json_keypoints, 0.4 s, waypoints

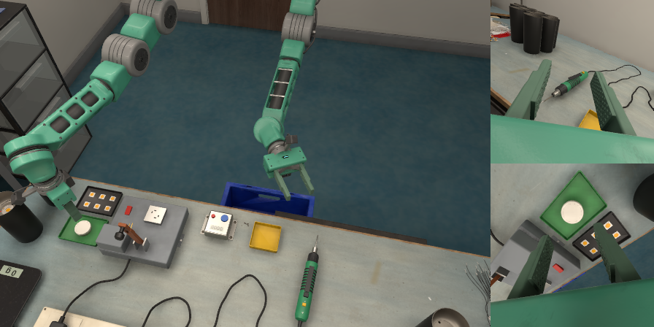R 441 -608 872, 0 0 -100, -87 -50 0, 57. L 604 -11 912, 100 0 1, 0 -100 0, 56. Base. Camera 1079 -302 1751, -58 17 -79, 30 95 -1
{"right": {"points": [440.5, -608.0, 992.1, 474.5, -588.8, 872.2, 407.5, -627.0, 871.9]}, "left": {"points": [484.4, -11.4, 911.6, 604.6, -48.6, 912.6, 604.2, 27.0, 912.3]}, "base": [0.0, 0.0, 0.000]}

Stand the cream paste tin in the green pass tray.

{"done": true}
